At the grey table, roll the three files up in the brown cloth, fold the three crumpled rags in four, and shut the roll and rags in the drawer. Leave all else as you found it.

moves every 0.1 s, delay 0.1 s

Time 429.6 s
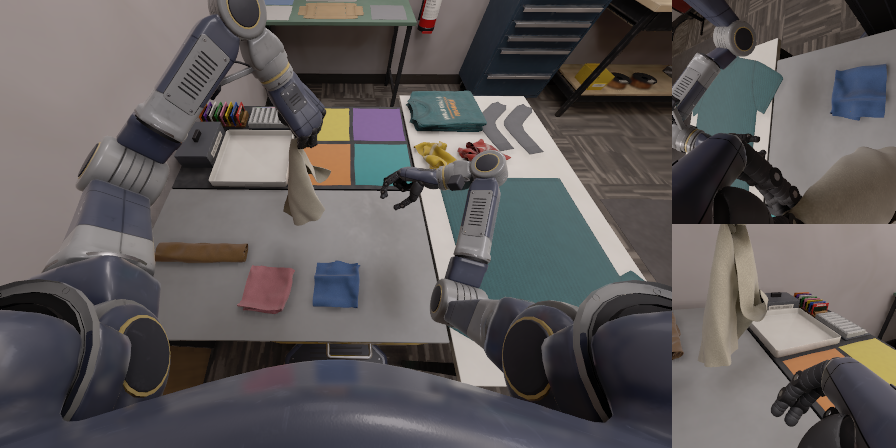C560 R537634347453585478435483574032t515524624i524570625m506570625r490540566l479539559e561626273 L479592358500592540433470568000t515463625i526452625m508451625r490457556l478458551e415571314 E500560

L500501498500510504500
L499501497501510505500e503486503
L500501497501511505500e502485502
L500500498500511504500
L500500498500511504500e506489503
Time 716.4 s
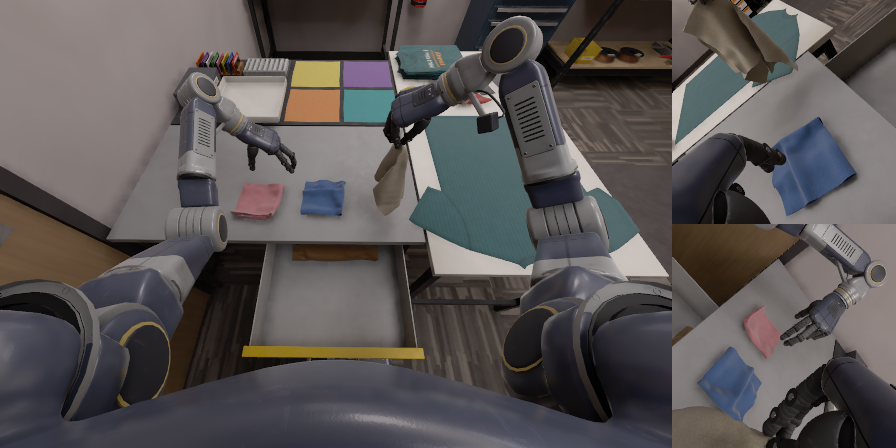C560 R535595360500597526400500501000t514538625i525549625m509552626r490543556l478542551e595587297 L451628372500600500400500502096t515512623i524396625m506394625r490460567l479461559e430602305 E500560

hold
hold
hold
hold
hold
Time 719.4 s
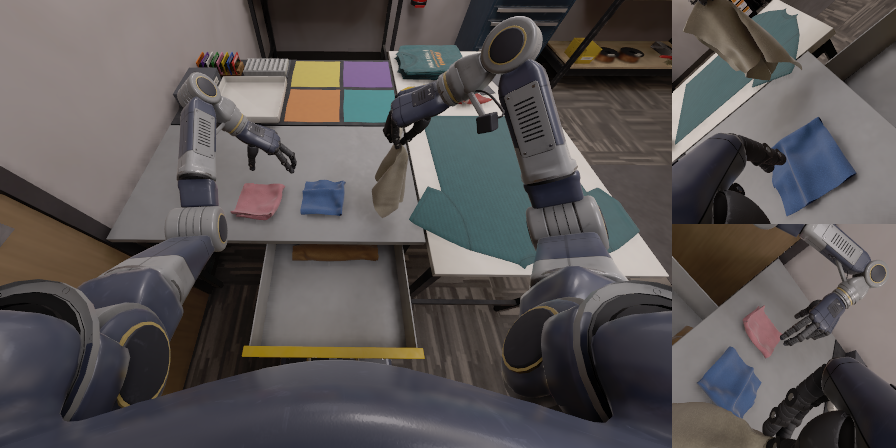C560 R535595360500597526400500501000t514538625i525549625m509552626r490543556l478542551e595587297 L451628372500600500400500502096t515512623i524396625m506394625r490460567l479461559e430602305 E500560

hold
L499503498t500489502i500506501m500506500
L498507498500501500500t500483502i500512501m500512500
L497512499t500485501m500512500
L496514499500501500500t500490500i500505499m500512500
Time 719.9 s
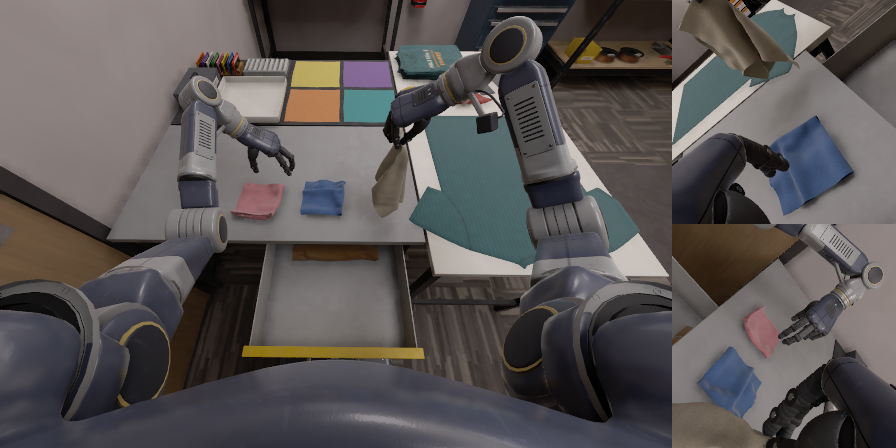C560 R535595360500597526400500501000t514538625i525549625m509552626r490543556l478542551e595587297 L451631372500600500400500503079t515499625i524406627m506403625r490460567l479461559e430602305 E500560

L495516499500502500500t500490500i500507499m500512500
L495516499t500494500i500509499m500512500
L496516498501501500500t500496500i500509500m500505500
L496515498501502500500t500497500m500505500
L496515498i500505500
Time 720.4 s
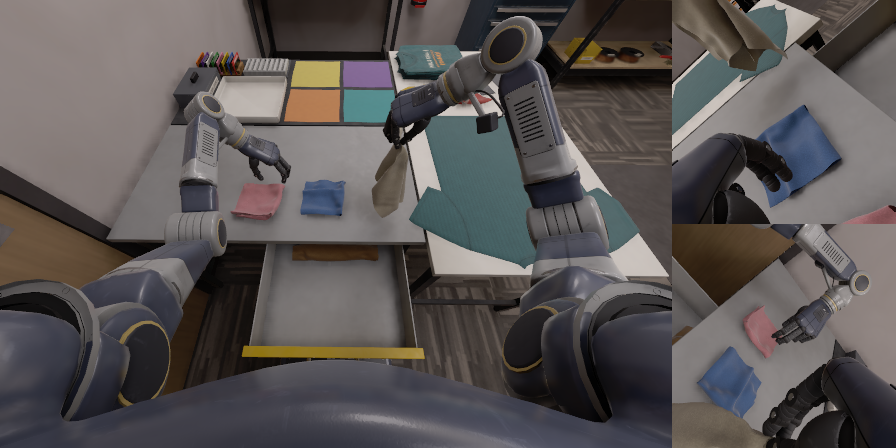C560 R535595360500597526400500501000t514538625i525549625m509552626r490543556l478542551e595587297 L448640372500600500400500505055t515488625i524418626m506418625r490460567l479461559e429604303 E500560

L496515499500501500500t500497500
L496516499500502500500t500495499i500503499m500503499r500499499
L496515499t500499500i500501500m500501500
L496515499500501500500
L496515498500501500500
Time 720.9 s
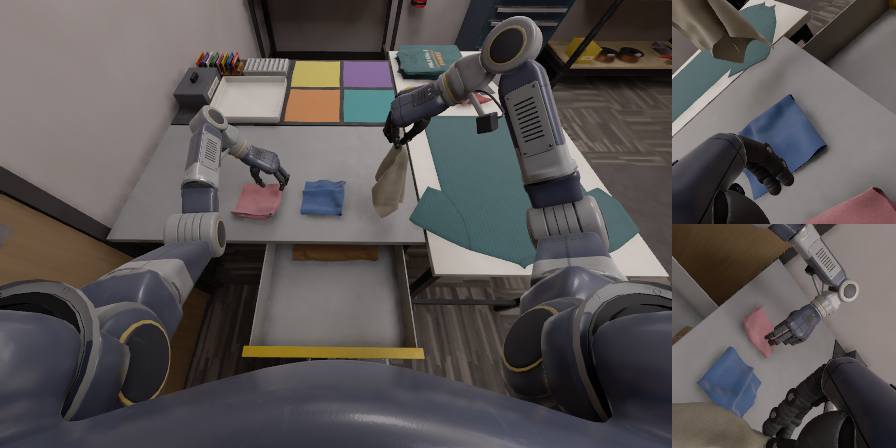C560 R535595360500597526400500501000t514538625i525549625m509552626r490543556l478542551e595587297 L446649372500600500400500508047t515484624i524422625m506422625r490460566l479461559e429604303 E500560

L497513499501501500500
L498511498
L499510498
L499510499
L499509499
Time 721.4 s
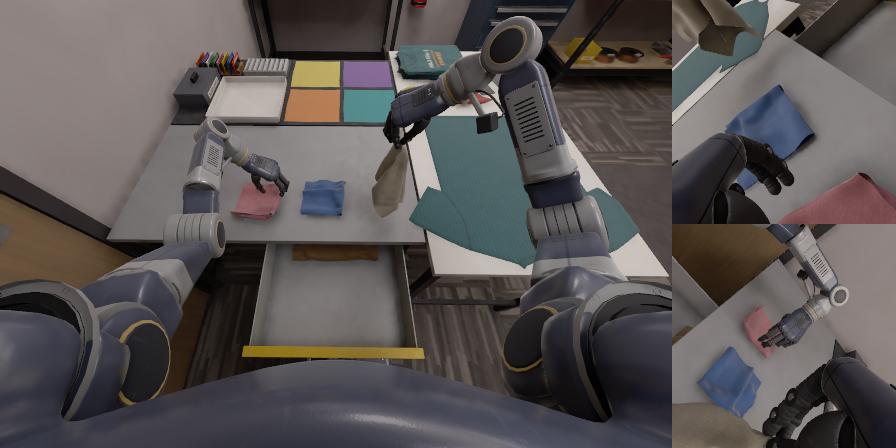C560 R535595360500597526400500501000t514538625i525549625m509552626r490543556l478542551e595587297 L445656372500600500400500509048t515485625i524422625m506422625r490460566l479461559e428604303 E500560

L499509499
L499510498
L500509499
L500509499
L499509499
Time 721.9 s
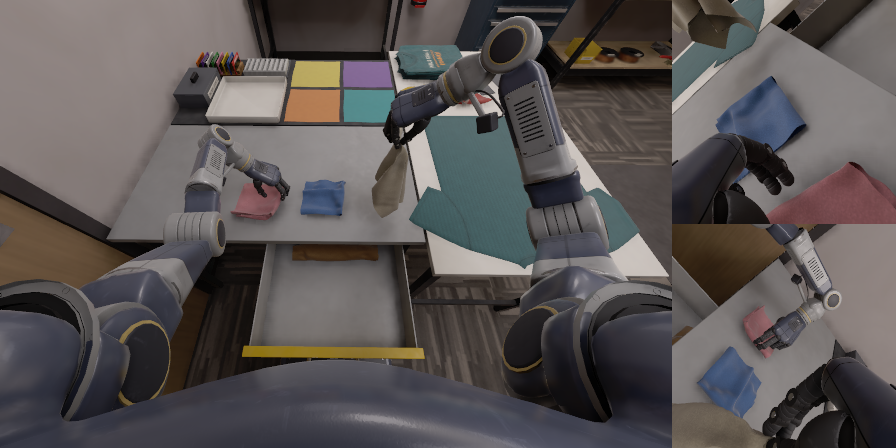C560 R535595360500597526400500501000t514538625i525549625m509552626r490543556l478542551e595587297 L444662372500600500400500509048t515485625i524422625m506422625r490460566l479461559e429604303 E500560

L499508498
L500505498
hold
hold
hold
hold
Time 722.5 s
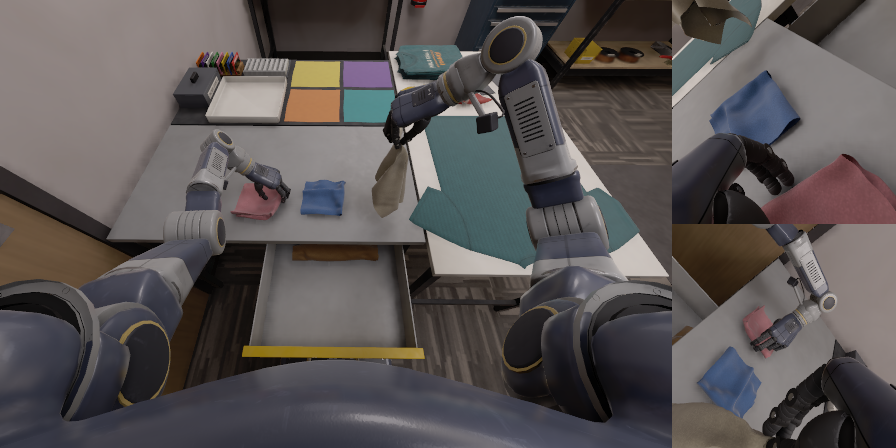C560 R535595360500597526400500501000t514538625i525549625m509552626r490543556l478542551e595587297 L444665372500600500400500509048t515485625i524422625m506422625r490460566l479461559e429603304 E500560

hold
L500499498
L500499497
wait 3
L500500499
L500501499
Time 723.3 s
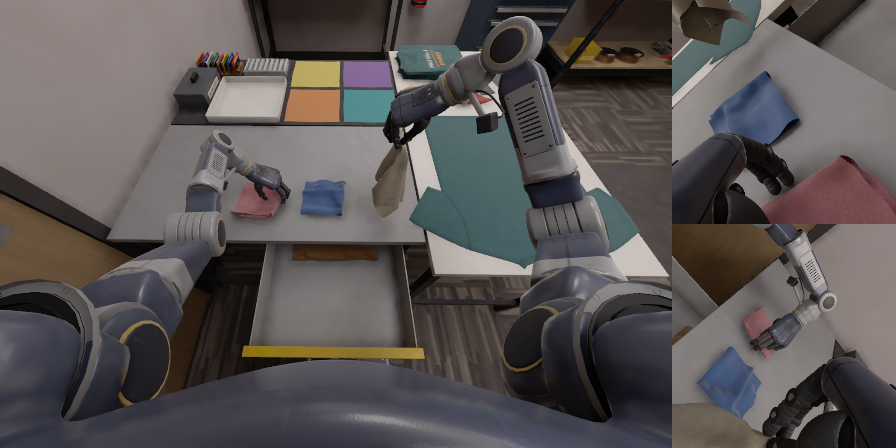C560 R535595360500597526400500501000t514538625i525549625m509552626r490543556l478542551e595587297 L444665371500600500400500509048t515485625i524422625m506422625r490460566l479461559e429604303 E500560

L500501499
L500502498
L500503498
hold
L500503498
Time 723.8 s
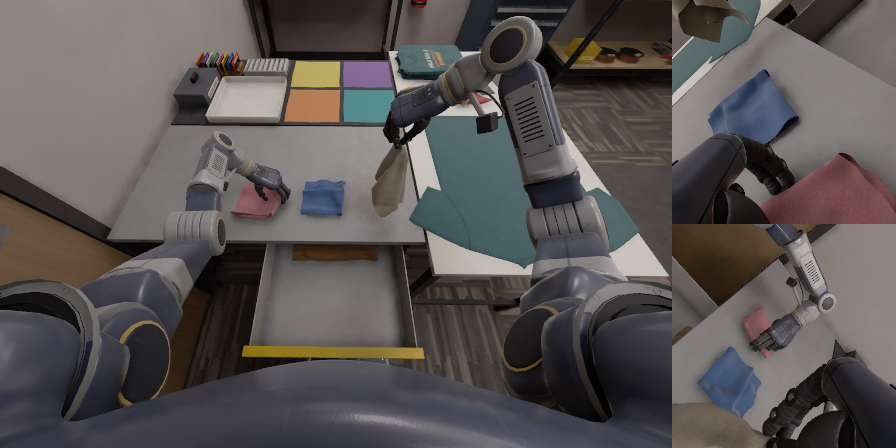C560 R535595360500597526400500501000t514538625i525549625m509552626r490543556l478542551e595587298 L444666372500600501400500509048t515485625i524422625m506422625r490460566l479461559e429603304 E500560

Lt500500499
hold
Lt499500500
hold
hold
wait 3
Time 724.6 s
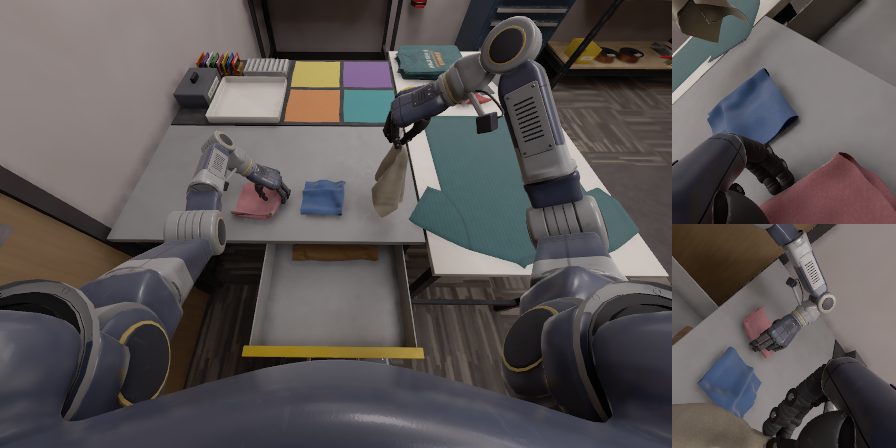C560 R535595360500597526400500501000t514538625i525549625m509552626r490543556l478542551e595587298 L444666372499600501400499509048t515485624i524422625m506422625r490460566l479461559e429603304 E500560

Lt499495500i500505500m500505500
L498502498
L497502498i500505500m500505500
L498502498t500496500i500505500m500505500
L498503498t499496500i500505500m500505500
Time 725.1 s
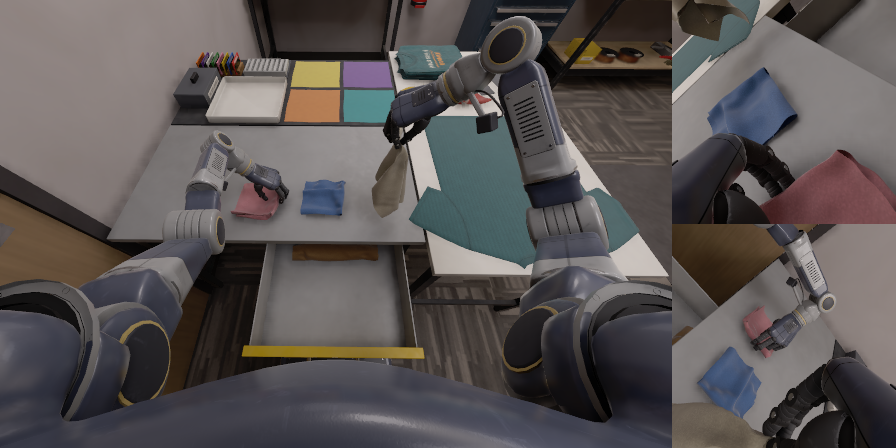C560 R535595360500597526400500501000t514538625i525549625m509552626r490543556l478542551e595587298 L443666372499600501400499509039t516482624i524428626m506428625r490460566l479461559e429603304 E500560

L497503498t499496500i500506500m500505500
L497503498t499496500i500506500m500505500
L497503498t499496500i500506500m500505500
L497503498t499496500i500506500m500505500
L497503498t499496500i500506500m500505500
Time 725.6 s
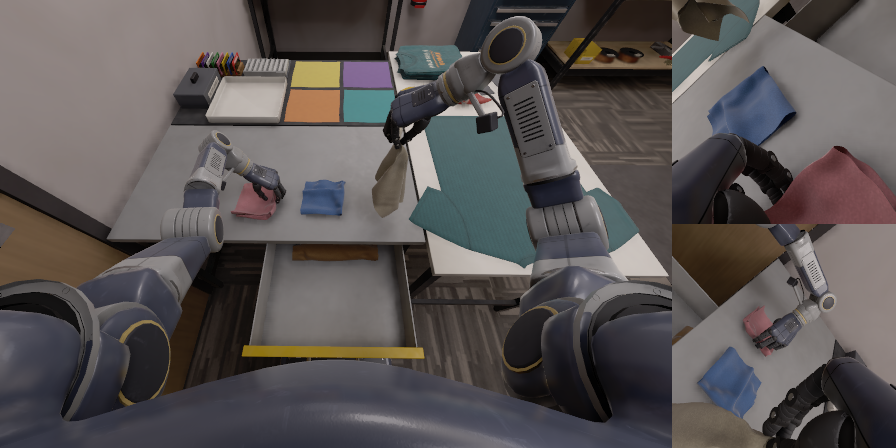C560 R535595360500597526400500501000t514538625i525549625m509552626r490543556l478542551e595587298 L442666372499600501400499509025t516477624i524437626m506436626r490460566l479461559e428602305 E500560

L497503498t499496501i500506500m500506500
L497503497t499496500i500507499m500506499
L496503497t499495500i500507499m500506499
L496503498t499494500i500507500m500506500
L497503498i500506500m500505500
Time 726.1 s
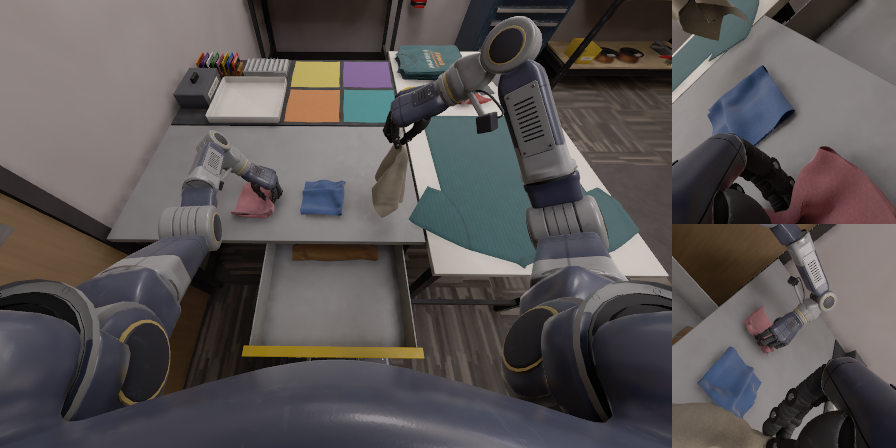C560 R535595360500597526400500501000t514538625i525549625m509552626r490543556l478542551e595587298 L440666372500600501400499509012t515471624i524445626m507443626r490460566l479461559e427601305 E500560

L497504498t499494499i499507498m500506499
L497504497t499492499i499506498m500507499
L497503497t500497499i499502499m500507499
Lt500497500m499502499
Lt501486496i498506498m499506496r500500499l500500499
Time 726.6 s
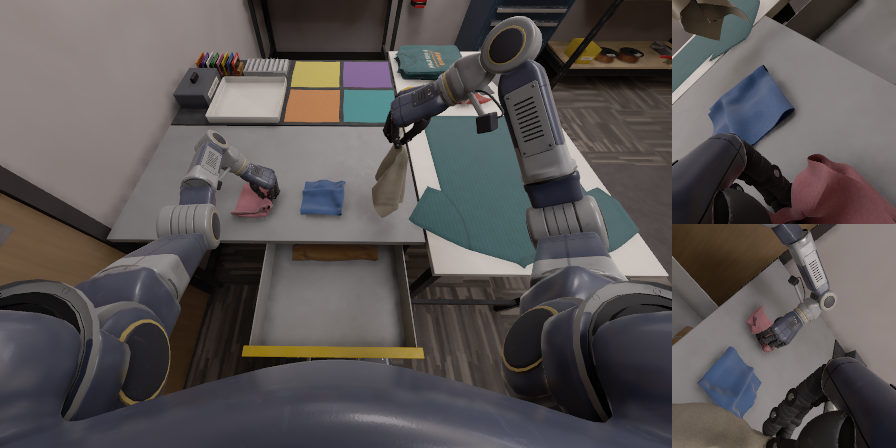C560 R535595360500597526400500501000t514538625i525549625m509552626r490543556l478542551e595587298 L439666373500600501400500509005t515469625i524450626m507448626r490460566l479461559e427600306 E500560

Lt502477492i497511496m498510494r500500497l500500497
Lt503471489i496514494m498513493l501500497
Lr500500497
Lm501511494r499500497l501499498
Ll500500498
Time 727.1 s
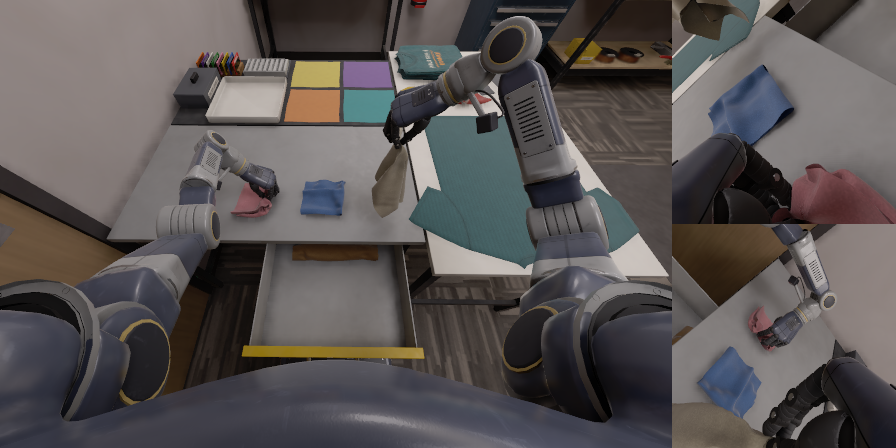C560 R535595360500597526400500501000t514538625i525549625m509552626r490543556l478542551e595587298 L439666373500600501400500509000t515466625i526454624m502452624r491460562l479461556e427600306 E500560

Lr500500497l500500498
Lt503472489l500500498
Lm500511494r500499497l500499498
Ll500499498
L500503497
